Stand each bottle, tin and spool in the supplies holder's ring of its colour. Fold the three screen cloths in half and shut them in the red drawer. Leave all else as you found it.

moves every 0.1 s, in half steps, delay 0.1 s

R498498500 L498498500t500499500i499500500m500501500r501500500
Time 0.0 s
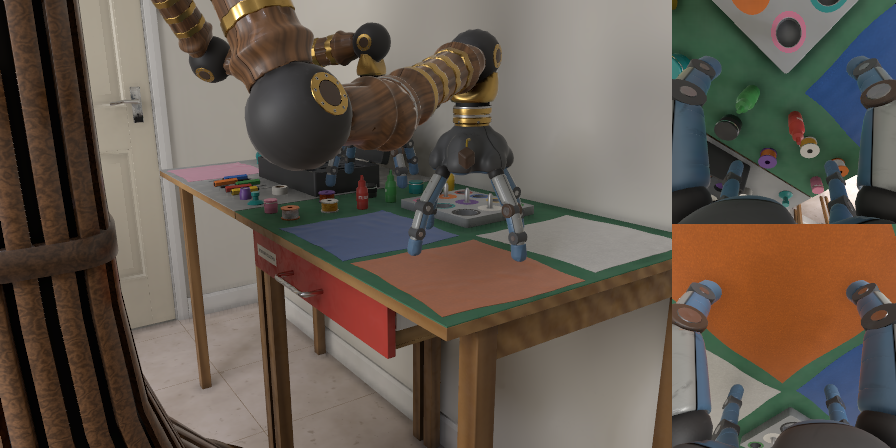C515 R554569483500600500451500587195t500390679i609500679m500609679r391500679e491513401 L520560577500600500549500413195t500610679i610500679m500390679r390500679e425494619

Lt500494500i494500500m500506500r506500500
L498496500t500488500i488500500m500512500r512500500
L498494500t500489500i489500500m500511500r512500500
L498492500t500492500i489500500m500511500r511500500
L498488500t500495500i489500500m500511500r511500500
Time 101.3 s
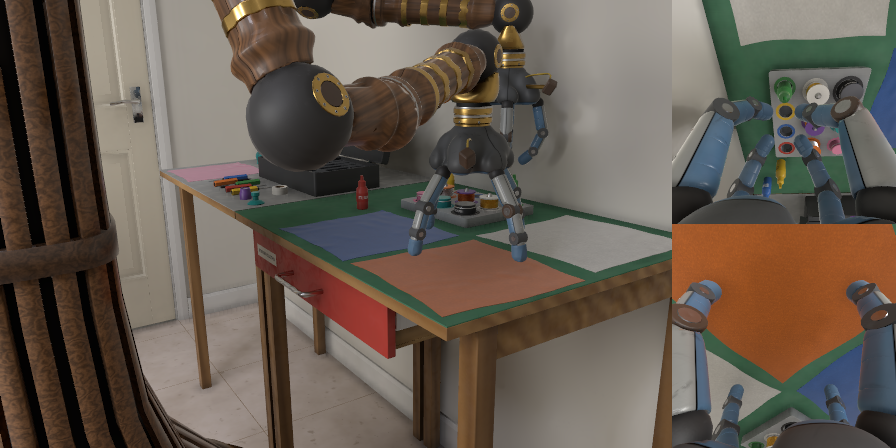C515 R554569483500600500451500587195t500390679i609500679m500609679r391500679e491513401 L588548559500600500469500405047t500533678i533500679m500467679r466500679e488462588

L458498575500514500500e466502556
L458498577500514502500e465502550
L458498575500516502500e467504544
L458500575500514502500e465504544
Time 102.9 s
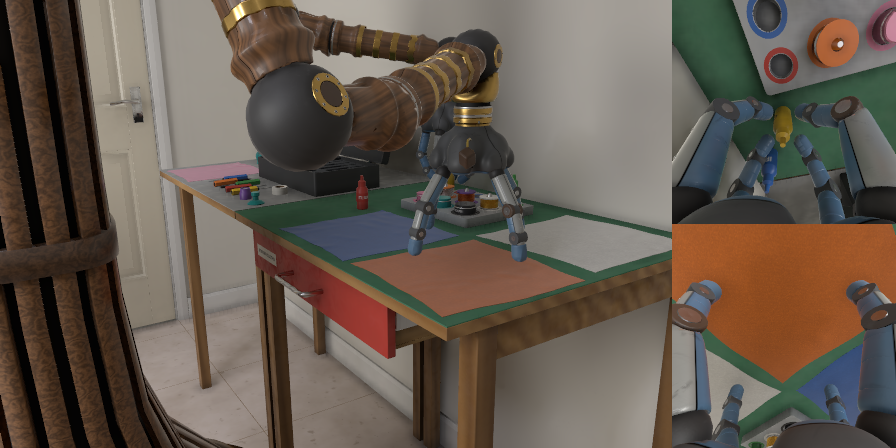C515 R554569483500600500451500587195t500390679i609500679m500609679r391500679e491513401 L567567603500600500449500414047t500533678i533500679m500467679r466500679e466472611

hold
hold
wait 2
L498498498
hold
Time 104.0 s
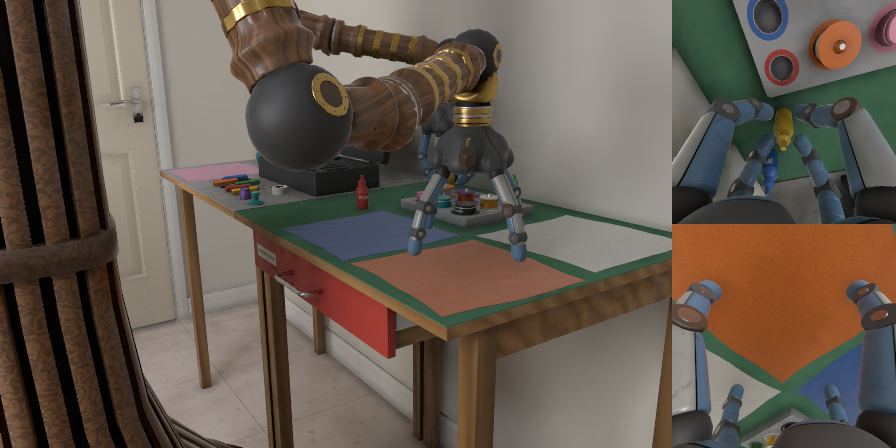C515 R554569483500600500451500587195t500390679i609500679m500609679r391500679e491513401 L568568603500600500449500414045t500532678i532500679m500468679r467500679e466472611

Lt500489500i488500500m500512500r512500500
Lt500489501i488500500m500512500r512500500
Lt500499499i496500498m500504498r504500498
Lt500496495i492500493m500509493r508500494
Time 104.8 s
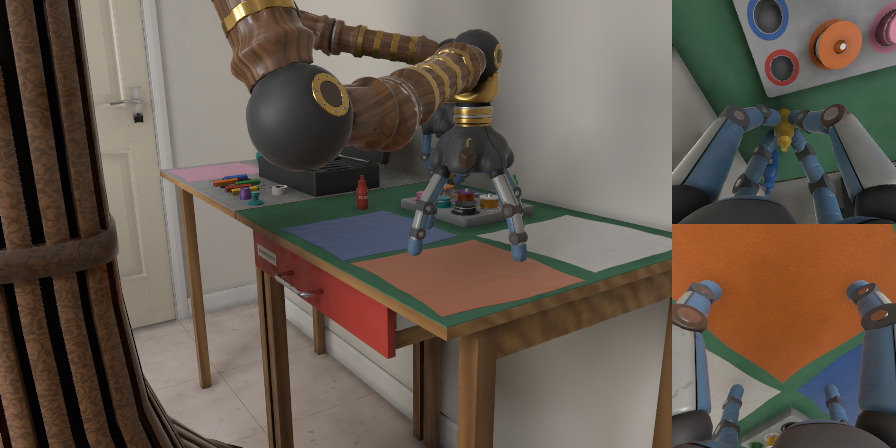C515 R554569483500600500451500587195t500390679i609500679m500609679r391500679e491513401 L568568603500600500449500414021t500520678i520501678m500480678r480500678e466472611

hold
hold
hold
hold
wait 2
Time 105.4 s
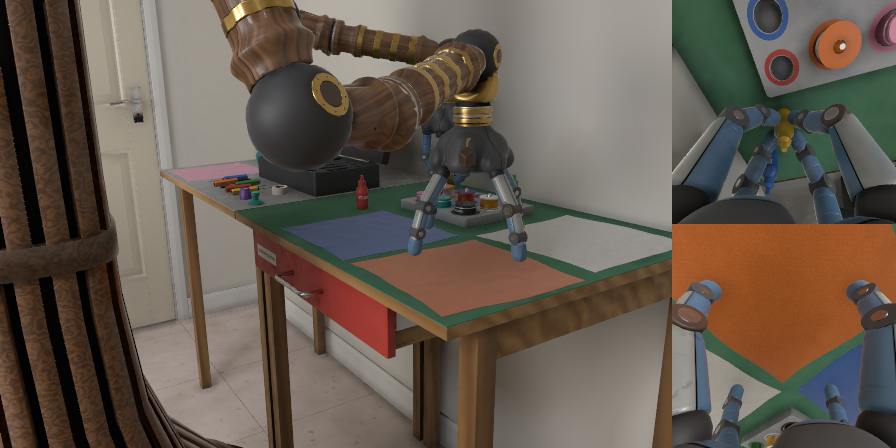C515 R554569483500600500451500587195t500390679i609500679m500609679r391500679e491513401 L568568603500600500449500414021t500520678i520500678m500480678r480500678e466472611

hold
L498486502
L498474502
L498454500
L499438496
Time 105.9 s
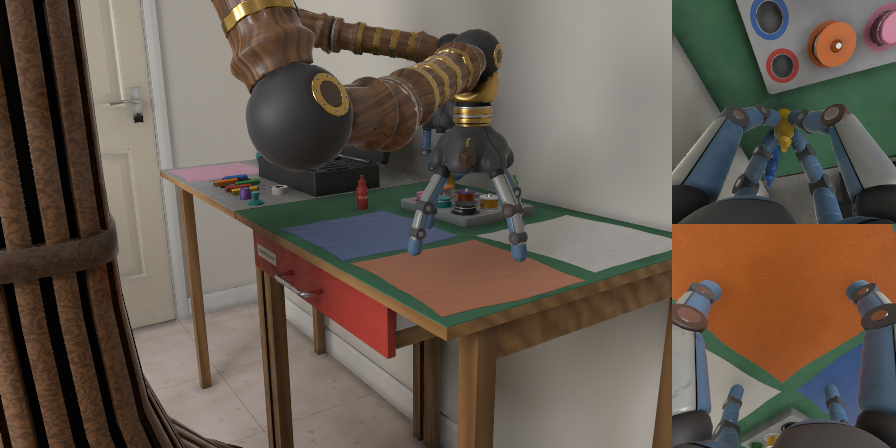C515 R554569483500600500451500587195t500390679i609500679m500609679r391500679e491513401 L568564603500600500449500414021t500520678i520500678m500480678r480500678e466471612

L506430483500496500500e513472509
L513436466500492502500t500493497i489499495m500511495r510500495e523472496
L526458444500488502500t500494497i491499495m500509495r509500495e538482475
L533484427500484500500t500493497i489499495m500511495r510500495e545492458
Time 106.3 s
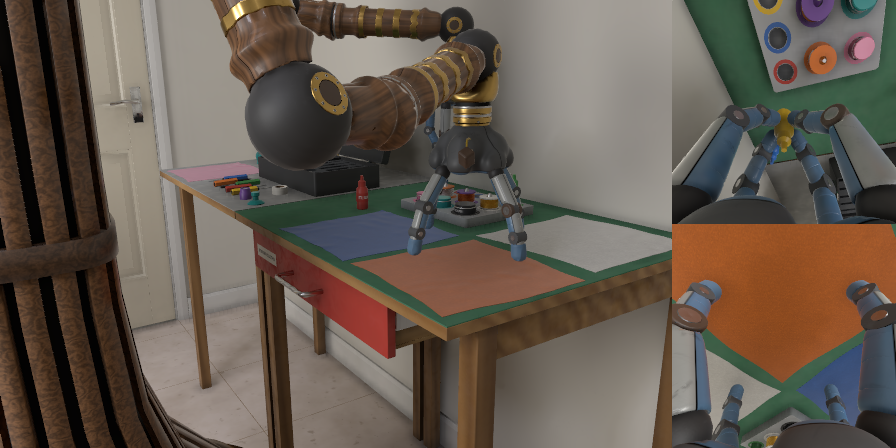C515 R554569483500600500451500587195t500390679i609500679m500609679r391500679e491513401 L569551599500600500451500413021t500520678i520500678m500480678r480500678e467466615

L535494419500484500500t500493496i488500494m500512493r511500494e549494449
L534496421500484500500t500492496i487500494m500513493r512500494e550494445
L534498421500484500500e549494440
L534500421500486498500e549494438
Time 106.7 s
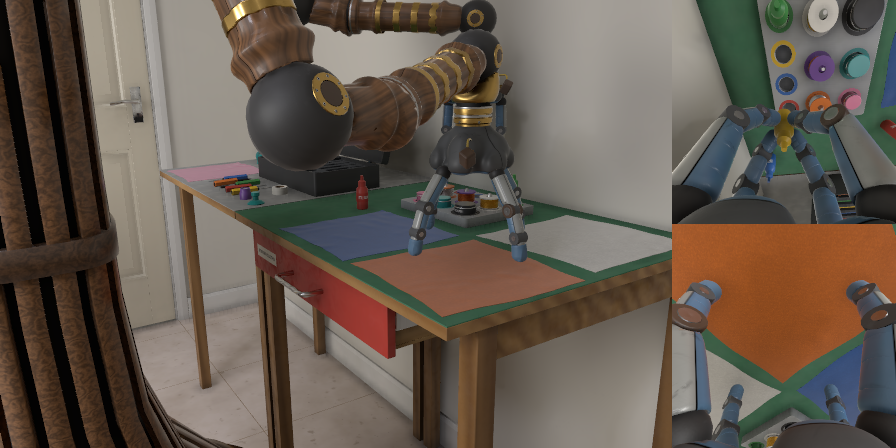C515 R554569483500600500451500587195t500390679i609500679m500609679r391500679e491513401 L578549580499600500464500407021t500520678i520501678m500480678r480500678e476465605

L534506423500488498500e546494436
L530516431498490498500e542498435
L519536457498494498500e530508443
L506552483e515512456
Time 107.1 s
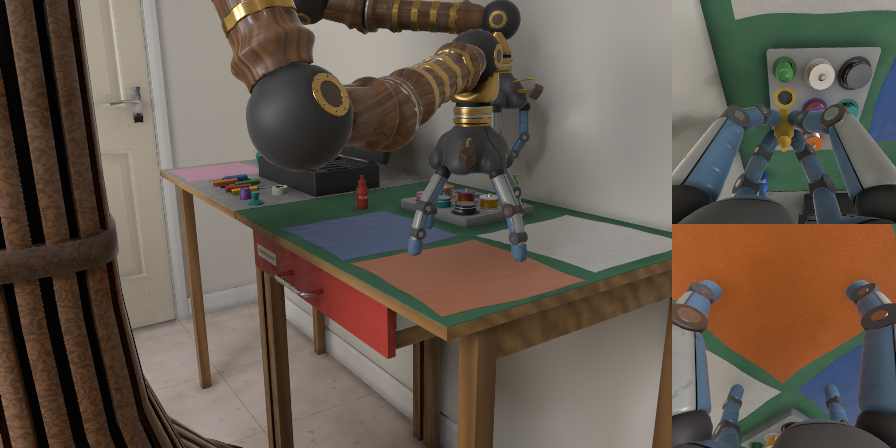C515 R554569483500600500451500587195t500390679i609500679m500609679r391500679e491513401 L585552563499600500472500404021t500520678i520501678m500480678r480500678e485464592

L498546498500500498500e508512471
L496530501
L494514501
Lt500495497i492499495m500508496r507501496
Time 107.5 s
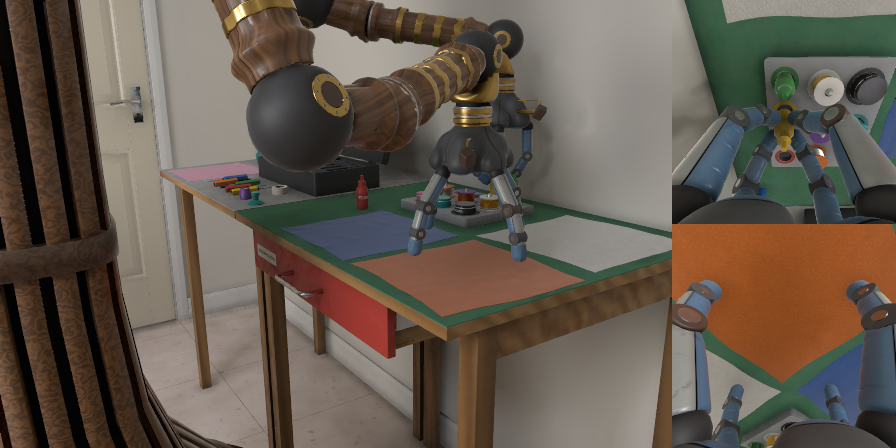C515 R554569483500600500451500587195t500390679i609500679m500609679r391500679e491513401 L586561562499600500473500404021t500520678i520501678m500480678r480500678e487466585

hold
hold
Li492499496
hold
L496500499
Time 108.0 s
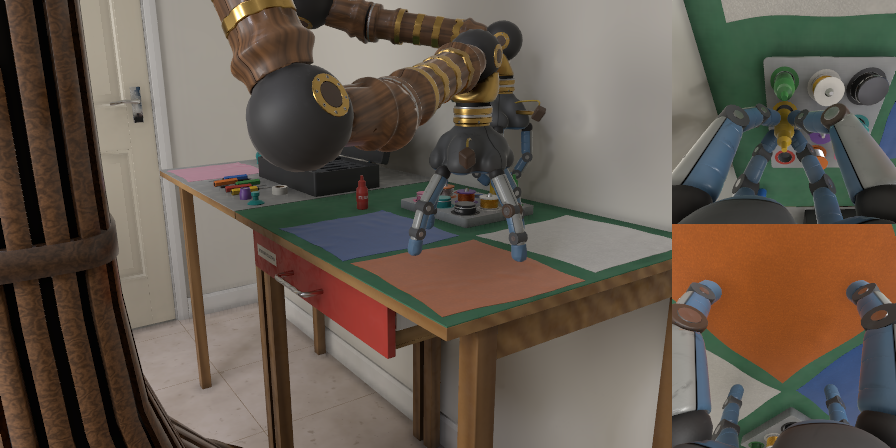C515 R554569483500600500451500587195t500390679i609500679m500609679r391500679e491513401 L586562562500600500473500404021t500520678i520501678m500480678r480501678e486467586

L496502497
L496502497
L496502499
L496504501
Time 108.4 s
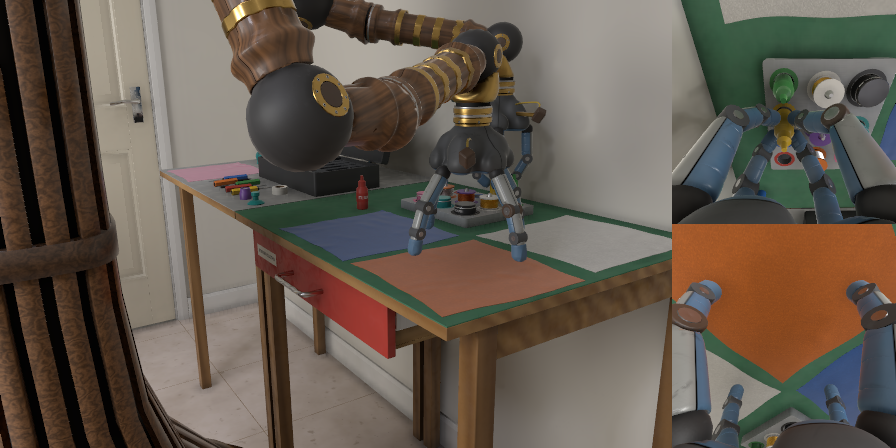C515 R554569483500600500451500587195t500390679i609500679m500609679r391500679e491513401 L586562562500600500473500404021t500521678i521501678m500480678r480501678e486467585

L496504501
L496504501
L496504499
L496504499
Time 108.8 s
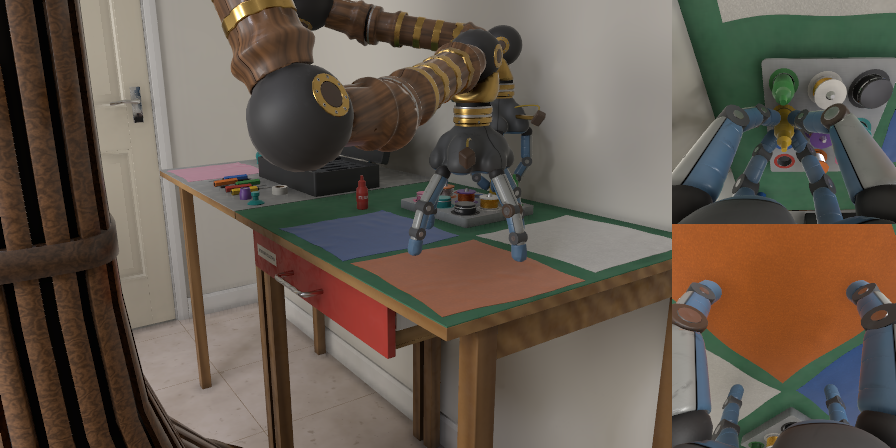C515 R554569483500600500451500587195t500390679i609500679m500609679r391500679e491513401 L586564562500600500473500404021t500521678i521501678m500480678r480501678e486467584

L496504501
L496504501
L496504501
L496504501
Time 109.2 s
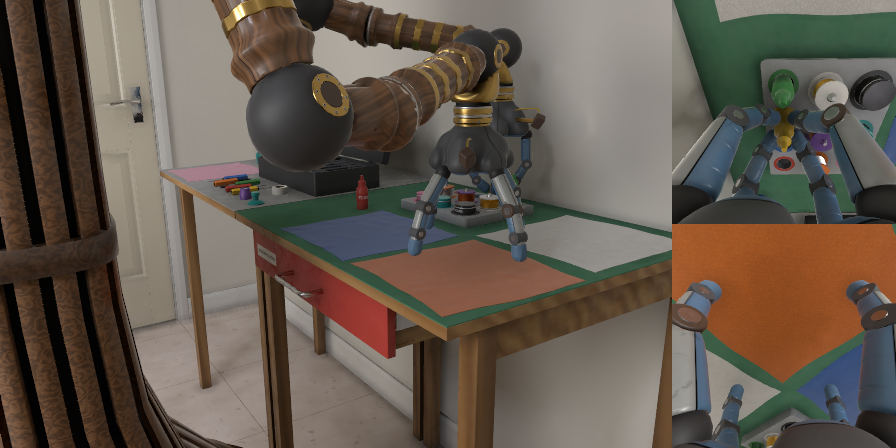C515 R554569483500600500451500587195t500390679i609500679m500609679r391500679e491513401 L586565562500600500473500404021t500521678i521501678m500480678r480501678e486468584

hold
L498500500
hold
L496498499
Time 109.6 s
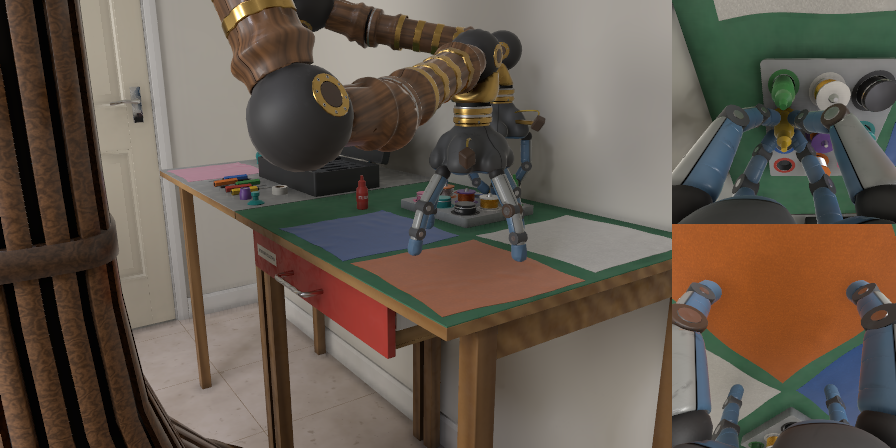C515 R554569483500600500451500587195t500390679i609500679m500609679r391500679e491513401 L586566562500600500473500404021t500520677i521501678m500480678r480501678e486468583

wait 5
L496500501
hold
hold
Lt500497499i495500498m500505498r504500499
Lt500499500i499500500m500501500r501500500
Lt500501500i501500500m500499500r499500500
Lt500502500i502500500m500498500r498500500
Lt500502499i502500499m500498499r498500499
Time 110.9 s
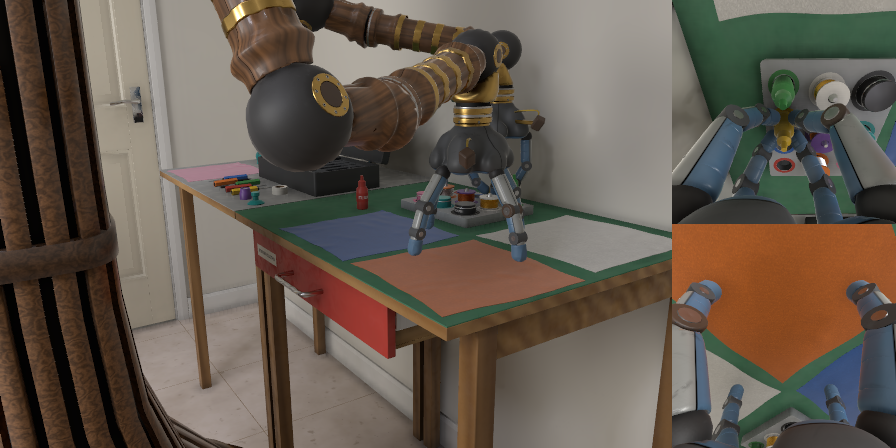C515 R554569483500600500451500587195t500390679i609500679m500609679r391500679e491513401 L586566562500600500473500404023t500521678i522501678m500479678r479501678e486468583

Lt500503500i503500500m500497500r497500500
Lt500509500i509500500m500491500r491500500
Lt500508501m500491501r491500501
Lt500506501i507499501m500493501
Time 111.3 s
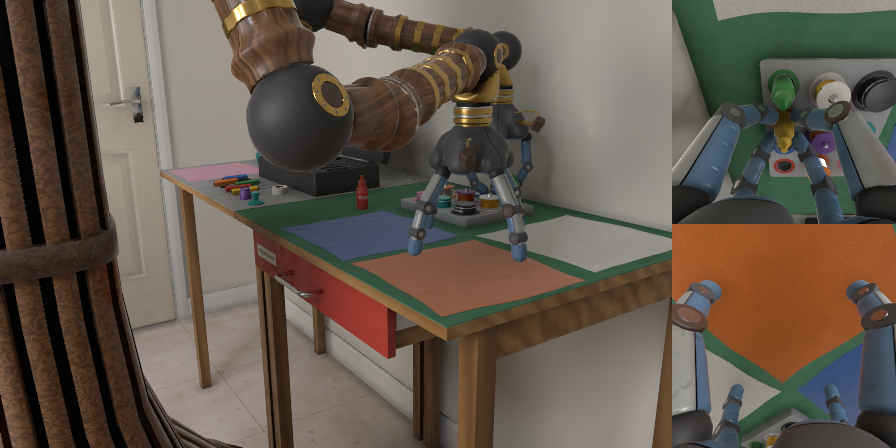C515 R554569483500600500451500587195t500390679i609500679m500609679r391500679e491513401 L586567562500600500473500404029t500525678i524501678m500476678r476501678e486468583

Lm500496501r496499501
hold
Lt500501500
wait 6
L496488501
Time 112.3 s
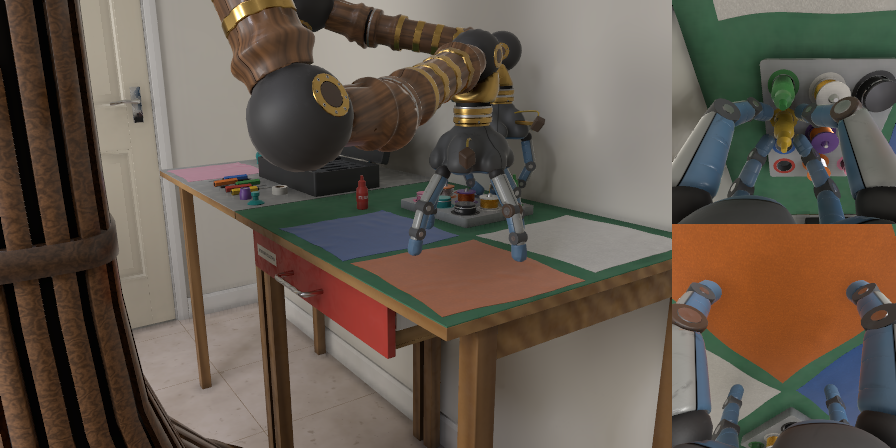C515 R554569483500600500451500587195t500390679i609500679m500609679r391500679e491513401 L586567562500600500473500404046t500533679i532500679m500468679r467500679e486468583

L496478501
L496464501
L496452501
L495438507e501476525
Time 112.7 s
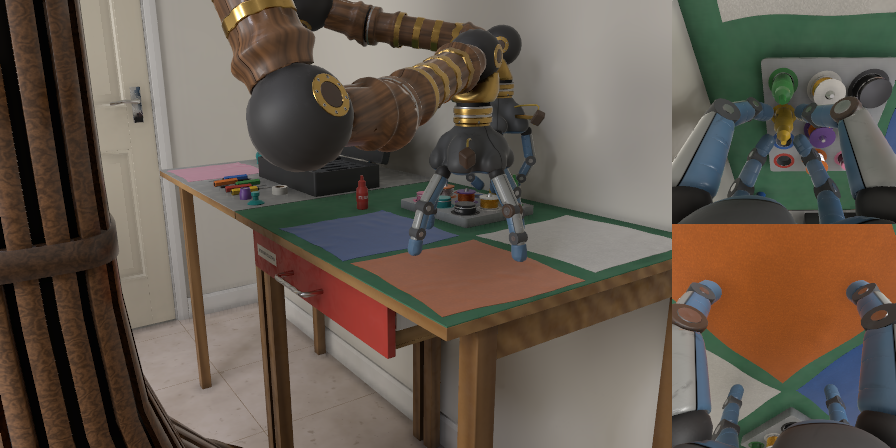C515 R554569483500600500451500587195t500390679i609500679m500609679r391500679e491513401 L585562562500600500473500404046t500533679i532500679m500468679r467500679e486468586

L490432518
L482446541503500496500
L475468564504500493500
L468486577504500493500
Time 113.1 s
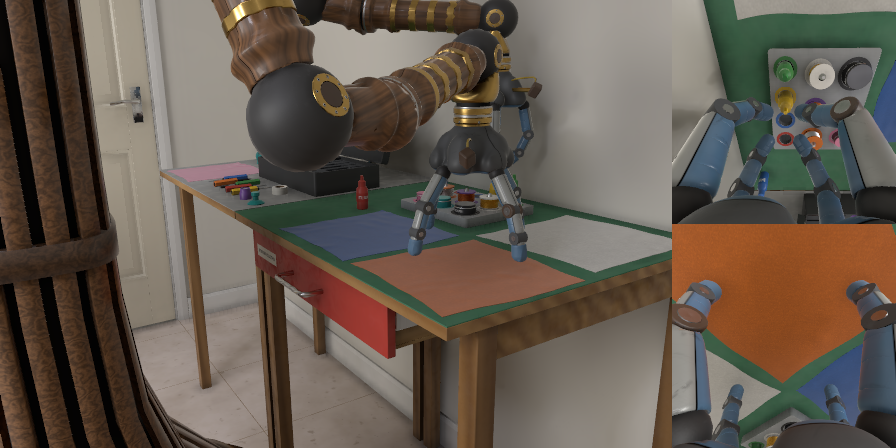C515 R554569483500600500451500587195t500390679i609500679m500609679r391500679e491513401 L584550566502600501473502404046t500533679i532500679m500468679r467500679e483465595

L467494581504500493500e456506554
L468500579506500491500e455504552
L468498579506500491500e451508549
L466500579506500491500e450512545
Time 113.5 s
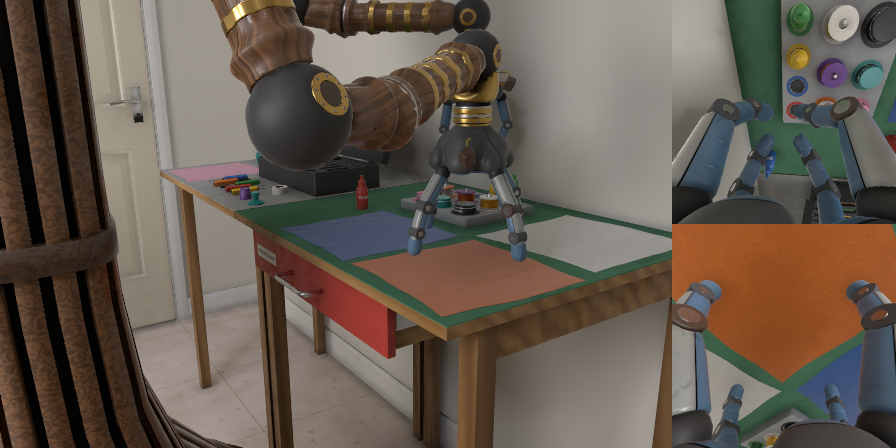C515 R554569483500600500451500587195t500390679i609500679m500609679r391500679e491513401 L578548584509599505473507404046t500533679i532500679m500468679r467500679e471467609

L467498581506498491500e449510541
L467498581506498491500e449506539
L468500579506500491500e452506535
L470500580e459502531
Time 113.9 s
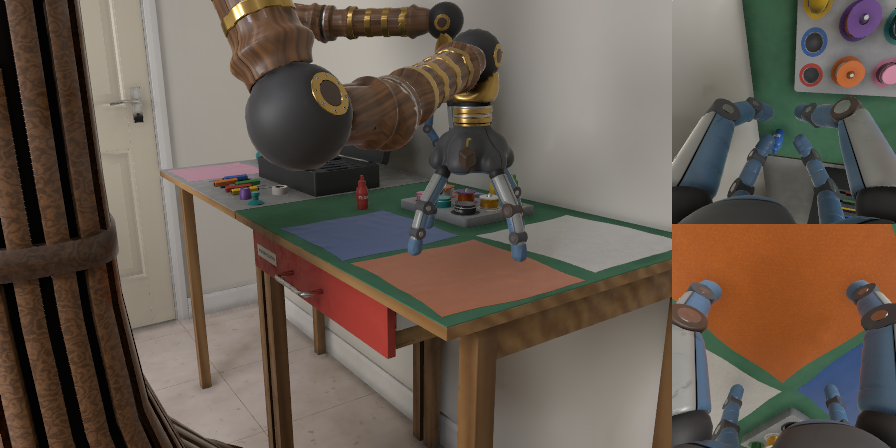C515 R554569483500600500451500587195t500390679i609500679m500609679r391500679e491513401 L573548600515598508474512404046t500533679i532500679m500468679r467500679e459469620

L470500578e469498524
L475508573e476498516
L481520564e486500507
L493532544
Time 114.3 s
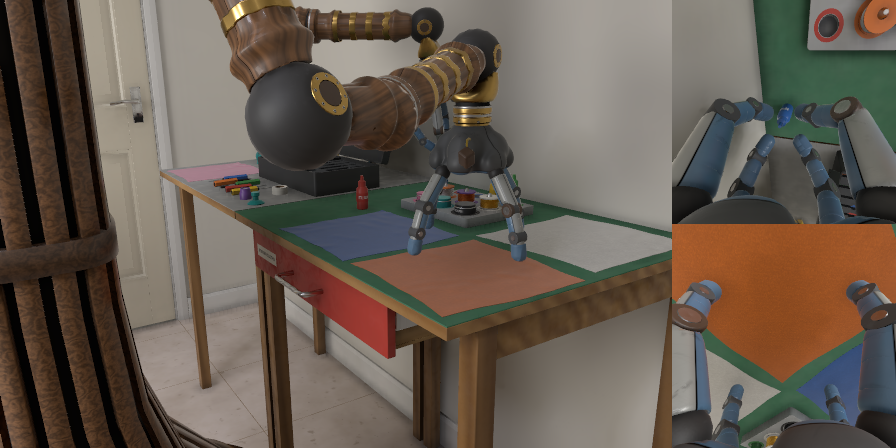C515 R554569483500600500451500587195t500390679i609500679m500609679r391500679e491513401 L567549619518598510474515405046t500533679i532500679m500468679r467500679e450469626

L504540521
L505532507
L504520503
hold
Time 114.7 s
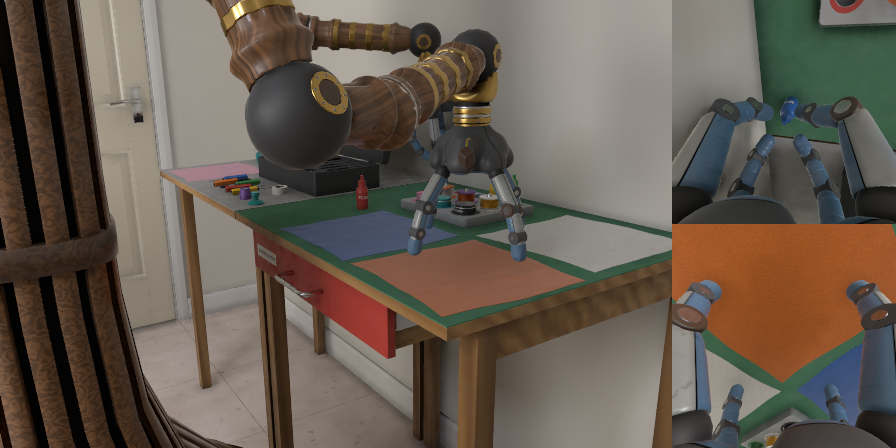C515 R554569483500600500451500587195t500390679i609500679m500609679r391500679e491513401 L567557626518598510474514404046t500533679i532500679m500468679r467500679e451471625

hold
hold
hold
hold
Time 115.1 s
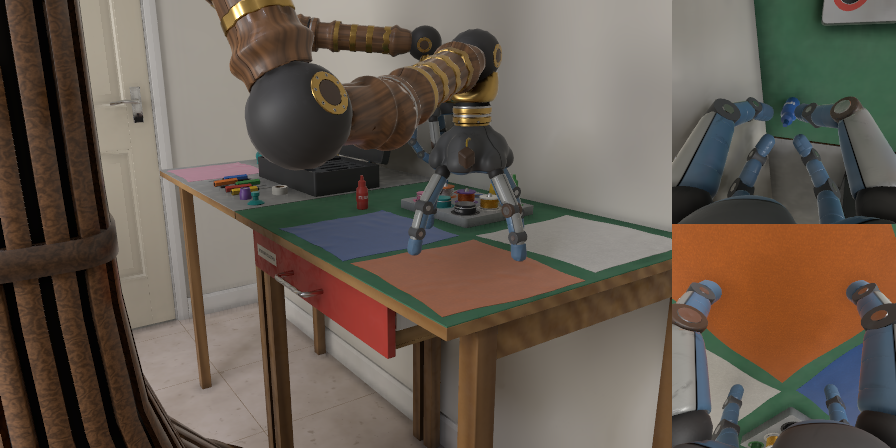C515 R554569483500600500451500587195t500390679i609500679m500609679r391500679e491513401 L567558626518598510474515404046t500533679i532500679m500468679r467500679e451472624

hold
L500498498
hold
L498498498
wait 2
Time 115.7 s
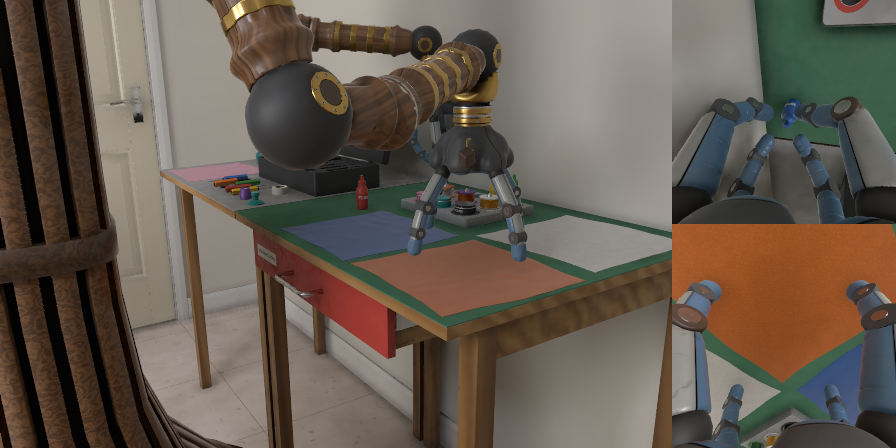C515 R554569483500600500451500587195t500390679i609500679m500609679r391500679e491513401 L568558626518598510474515404046t500533679i532500679m500468679r467500679e452472624

L498498500
L498502500
L498508500
L498516500
L498522498
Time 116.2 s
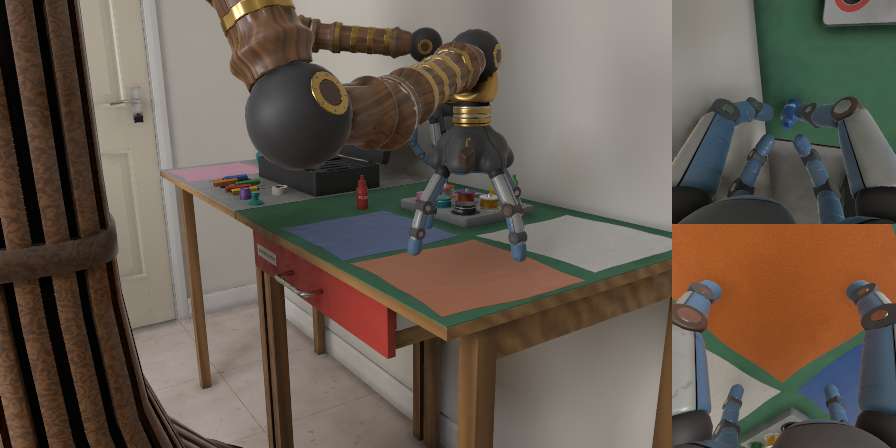C515 R554569483500600500451500587195t500390679i609500679m500609679r391500679e491513401 L568559626518598510474515404046t500533679i532500679m500468679r467500679e452472623

L496526497
L496526499e510504492
L498522502
L498518500
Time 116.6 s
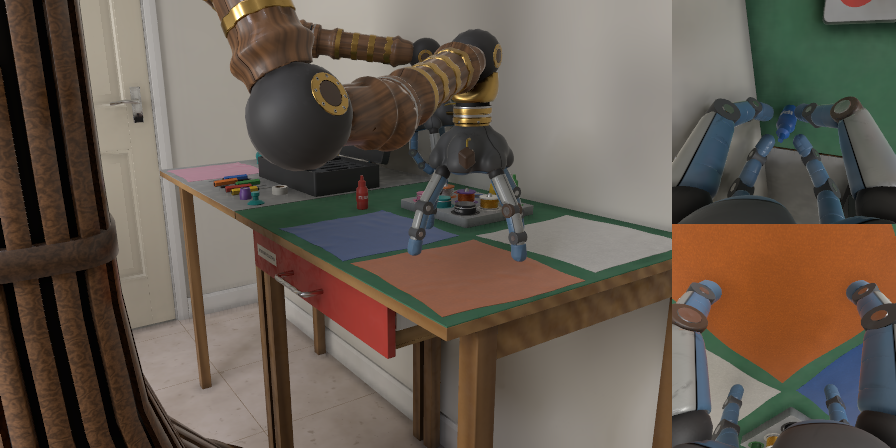C515 R554569483500600500451500587195t500390679i609500679m500609679r391500679e491513401 L568565626518598510474515404046t500533679i532500679m500468679r467500679e452474622

L496512497
L498504500
hold
hold
hold
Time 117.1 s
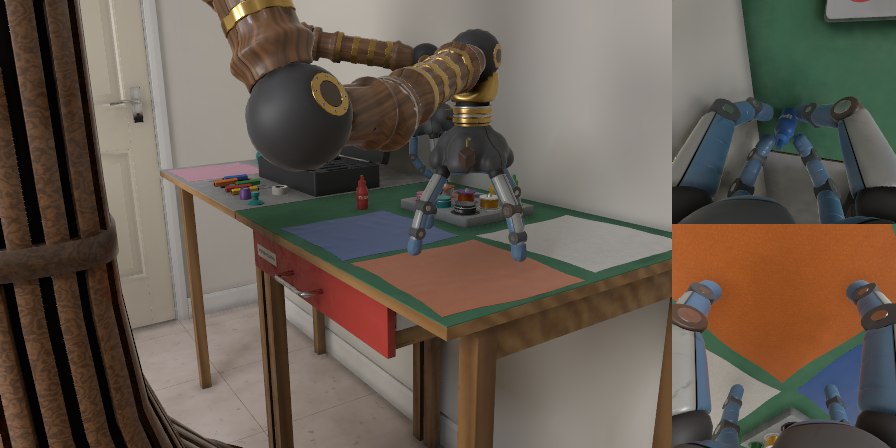C515 R554569483500600500451500587195t500390679i609500679m500609679r391500679e491513401 L568568626518598510474515404046t500533679i532500679m500468679r467500679e453475621

Lt500495500i495500500m500506500r505500500
Lt500489500i489500500m500511500r511500500
Lt500489500i488500500m500513500r512500500
Lt500488500i487500500m500513500r513500500
Lt500495500i496500499m500504499r504500499
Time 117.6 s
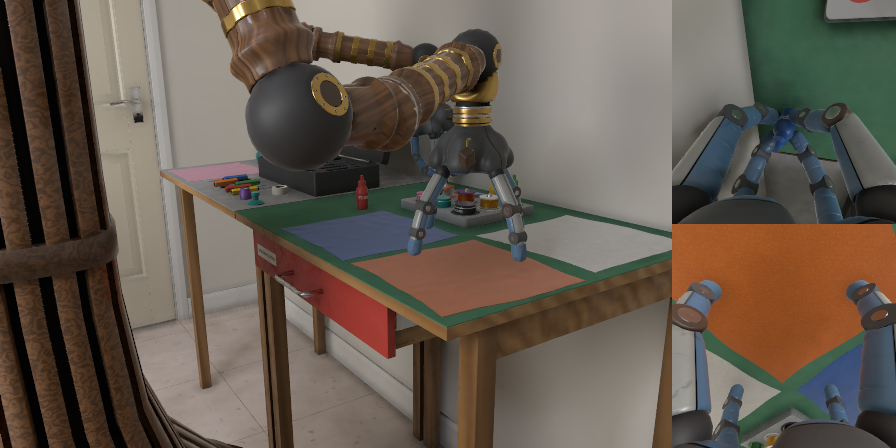C515 R554569483500600500451500587195t500390679i609500679m500609679r391500679e491513401 L568568626518598510474515404025t500522679i522500679m500478680r477500679e453475621

Lt500497497i494500496m500507495r506500496
Lt500493494i489500492m500512491r512501492
Lt500491494i486500492m500515491r514501491
Li488500493m500513493
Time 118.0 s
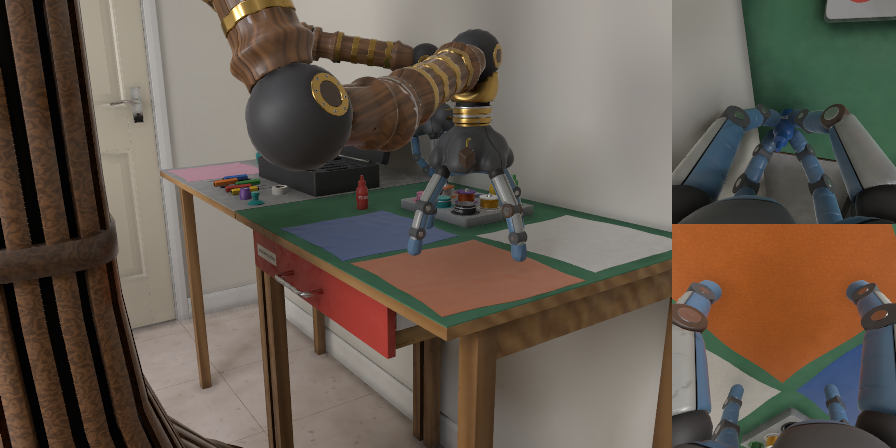C515 R554569483500600500451500587195t500390679i609500679m500609679r391500679e491513401 L568568626518598510474515404021t500521678i520500678m500480678r479500678e453475621

Lm500512494r513500493
hold
hold
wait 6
L496488499
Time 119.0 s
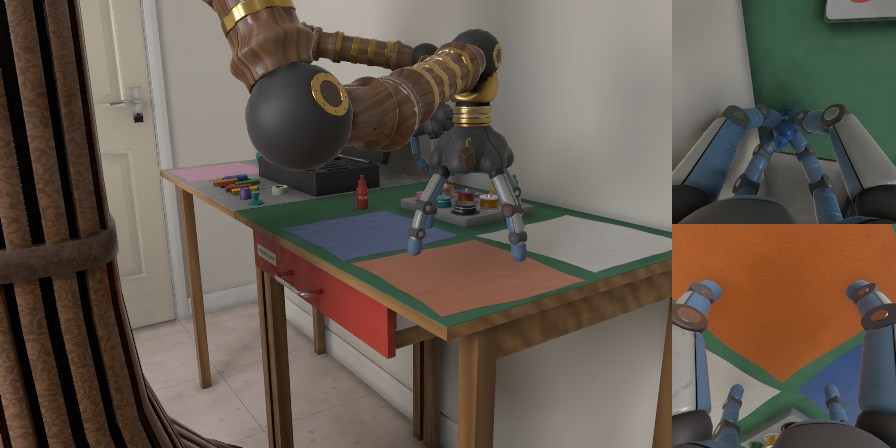C515 R554569483500600500451500587195t500390679i609500679m500609679r391500679e491513401 L568568626518598510474515404021t500521678i520500678m500481678r479500678e453475621

L496476499
L496460499
L497448493
L500442478e506478511
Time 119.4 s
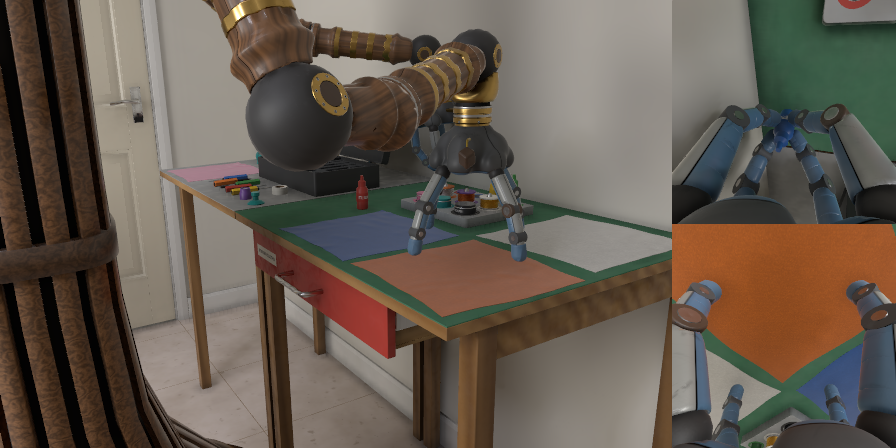C515 R554569483500600500451500587195t500390679i609500679m500609679r391500679e491513401 L568562626518598510474515405021t500521678i520500678m500481678r479500678e452474622

L507444456
L512464439i489499494m499511494r513501493
L517486424
L518498418e534502472
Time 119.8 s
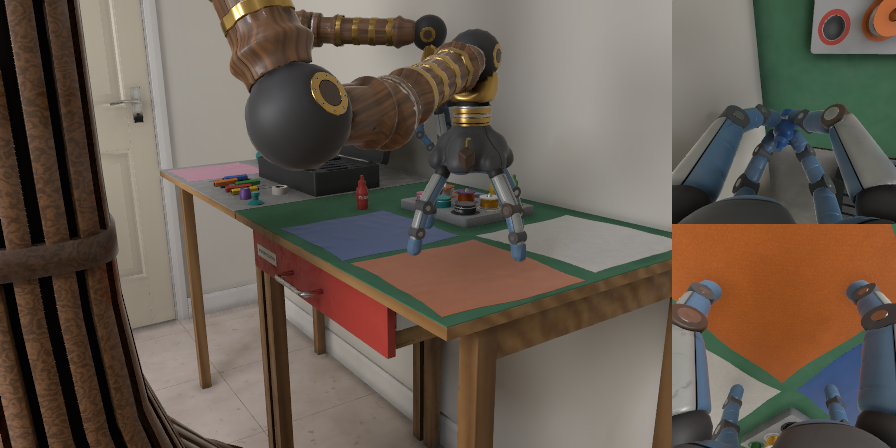C515 R554569483500600500451500587195t500390679i609500679m500609679r391500679e491513401 L570552615518598510474515405021t500521678i520500678m500481678r479500678e453471624

L518498420t500490495m499511495e536498473
L518498420e536500471
L518498418e538504465
L518498420e536502464
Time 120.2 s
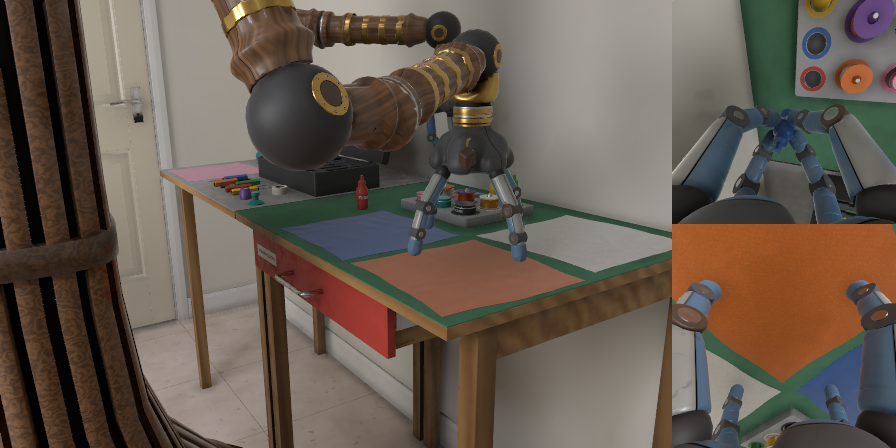C515 R554569483500600500451500587195t500390679i609500679m500609679r391500679e491513401 L574552597518598511474515404021t500520678i520500678m500480678r479500678e460471618

L518498420e536500464
L518502422e537502460
L515508427e535504460
L510524449e523508466
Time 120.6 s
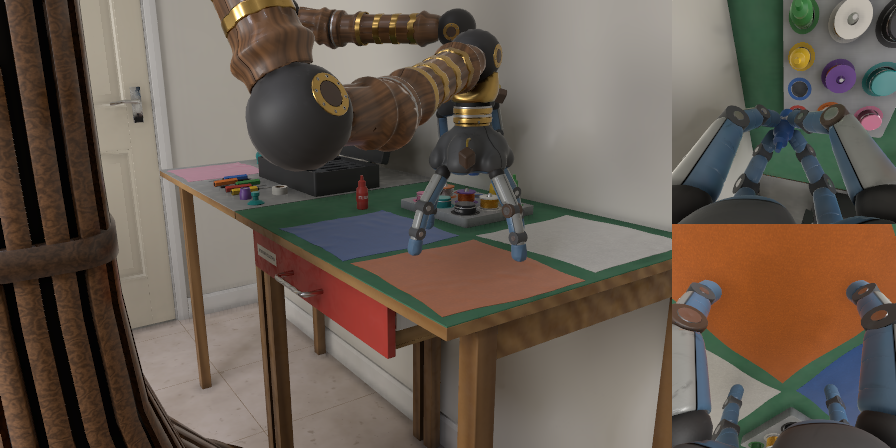C515 R554569483500600500451500587195t500390679i609500679m500609679r391500679e491513401 L578553581518598510474515405021t500520678i520500678m500480678r479500678e467472610

L504540472e514514470
L498536489
L496524497i489501494
hold
